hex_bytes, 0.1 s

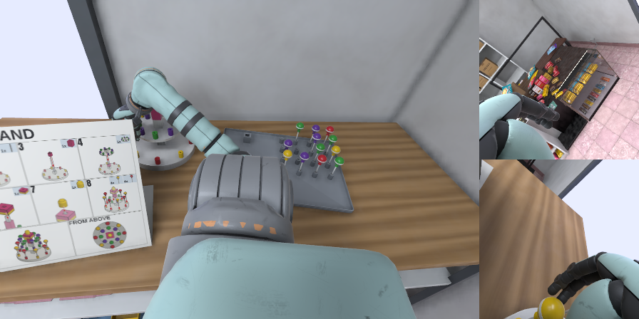R -280 454 543, 0 100 3, -95 -1 32, 31, tips 12 18 104, 20 61 105, 6 61 105. L -405 108 -339, -1 100 0, 100 1 -9, 81, tips 13 10 103, 18 -89 104, 3 -90 105. Base. Head -85 44. Camera 564, 6 69 72, 100 -9 0

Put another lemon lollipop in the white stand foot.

7FA7F578B8008008009BC80080080080080080080080C800800800800800800800000800800800800800800800800800800800800800800
